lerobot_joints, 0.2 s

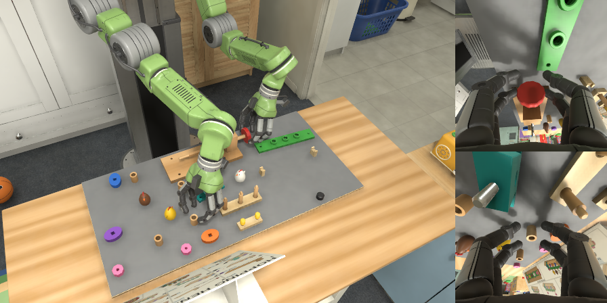R joints -20 29 37 15 7 -93 22, 641 -88 47, 18 -31 -93, 87 50 0, 33, tips 18 -24 147, 18 24 147, -18 24 146, -18 -24 146. L joints 9 -15 37 83 68 -132 -138, 450 177 52, 5 -32 -95, 100 -3 7, 36, tips 18 26 147, 18 -26 146, -18 -30 147, -18 30 147. Torso joints 762. Base. Camera 1131 -249 869, -59 30 -75, 43 90 2
{"right_j1.pos": -20.1, "right_j2.pos": 29.5, "right_j3.pos": 36.8, "right_j4.pos": 14.7, "right_j5.pos": 6.7, "right_j6.pos": -93.3, "right_j7.pos": 22.1, "right_grip.pos": 26, "right_thumb_x.pos": 18.4, "right_thumb_y.pos": -24.2, "right_thumb_z.pos": 146.7, "right_index_x.pos": 18.4, "right_index_y.pos": 24.3, "right_index_z.pos": 146.6, "right_middle_x.pos": -18.4, "right_middle_y.pos": 23.8, "right_middle_z.pos": 146.3, "right_ring_x.pos": -18.4, "right_ring_y.pos": -23.8, "right_ring_z.pos": 146.3, "left_j1.pos": 9.4, "left_j2.pos": -14.7, "left_j3.pos": 37.2, "left_j4.pos": 83.1, "left_j5.pos": 67.7, "left_j6.pos": -131.9, "left_j7.pos": -138.4, "left_grip.pos": 29, "left_thumb_x.pos": 18.4, "left_thumb_y.pos": 26.1, "left_thumb_z.pos": 146.6, "left_index_x.pos": 18.4, "left_index_y.pos": -26.1, "left_index_z.pos": 146.4, "left_middle_x.pos": -18.4, "left_middle_y.pos": -30.3, "left_middle_z.pos": 147.0, "left_ring_x.pos": -18.4, "left_ring_y.pos": 30.5, "left_ring_z.pos": 147.0, "t1.pos": 761.6, "forward.pos": 0.0, "left.pos": 0.0, "turn_left.pos": 0.0}

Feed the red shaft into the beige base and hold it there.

{"right_j1.pos": -20.1, "right_j2.pos": 29.4, "right_j3.pos": 36.9, "right_j4.pos": 14.7, "right_j5.pos": 6.7, "right_j6.pos": -93.3, "right_j7.pos": 22.1, "right_grip.pos": 26, "right_thumb_x.pos": 18.4, "right_thumb_y.pos": -24.4, "right_thumb_z.pos": 145.9, "right_index_x.pos": 18.4, "right_index_y.pos": 25.0, "right_index_z.pos": 146.1, "right_middle_x.pos": -18.4, "right_middle_y.pos": 24.1, "right_middle_z.pos": 146.4, "right_ring_x.pos": -18.4, "right_ring_y.pos": -24.1, "right_ring_z.pos": 146.4, "left_j1.pos": 7.7, "left_j2.pos": -15.0, "left_j3.pos": 37.3, "left_j4.pos": 83.4, "left_j5.pos": 67.2, "left_j6.pos": -131.0, "left_j7.pos": -137.4, "left_grip.pos": 29, "left_thumb_x.pos": 18.4, "left_thumb_y.pos": 26.3, "left_thumb_z.pos": 146.7, "left_index_x.pos": 18.4, "left_index_y.pos": -26.4, "left_index_z.pos": 146.8, "left_middle_x.pos": -18.4, "left_middle_y.pos": 9.6, "left_middle_z.pos": 130.0, "left_ring_x.pos": -18.4, "left_ring_y.pos": -9.6, "left_ring_z.pos": 130.1, "t1.pos": 761.6, "forward.pos": 0.0, "left.pos": 0.0, "turn_left.pos": 0.0}
